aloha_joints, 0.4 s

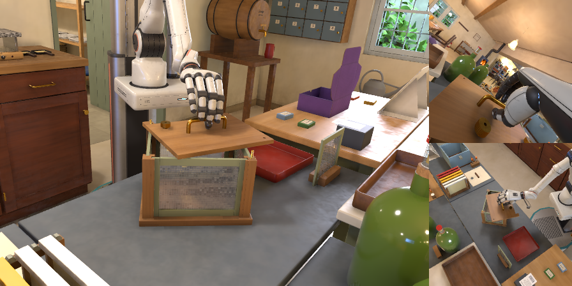R joints 2 16 134 28 -55 3, 699 -45 957, 61 -17 -77, 77 -9 63, 27, tips 21 42 176, 30 90 178, 6 91 178, -18 91 173, -39 94 155. Torso joints 495. Base. Camera 1535 -537 1282, -79 48 -38, 49 87 8
[0.027, 0.285, 2.335, 0.480, -0.955, 0.055, 0.20, 0.021, 0.042, 0.176, 0.030, 0.090, 0.178, 0.006, 0.091, 0.178, -0.018, 0.091, 0.173, -0.039, 0.094, 0.155, 0.495, 0.000, 0.000, 0.000]

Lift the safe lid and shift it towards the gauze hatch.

[0.021, 0.196, 2.371, 0.477, -0.883, 0.011, 0.22, 0.021, 0.040, 0.177, 0.030, 0.092, 0.178, 0.006, 0.093, 0.178, -0.018, 0.093, 0.173, -0.039, 0.096, 0.155, 0.496, 0.000, 0.000, 0.000]
